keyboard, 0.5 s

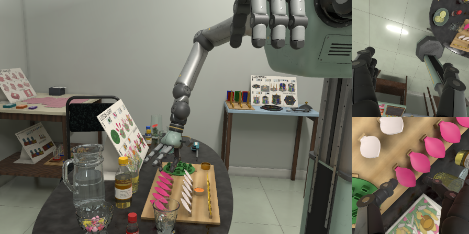R -21 459 1118, -21 94 -29, -62 -35 -70, 49, tips 0 -34 145, 23 102 129, 0 32 147, -23 102 129. L 106 -20 427, 0 100 0, -13 0 99, 126, tips 0 76 145, 23 -74 147, 0 -74 147, -23 -74 147. Base. Camera 530, 1 22 98, 100 -3 0

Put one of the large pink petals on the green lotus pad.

R> a1 f20 x1
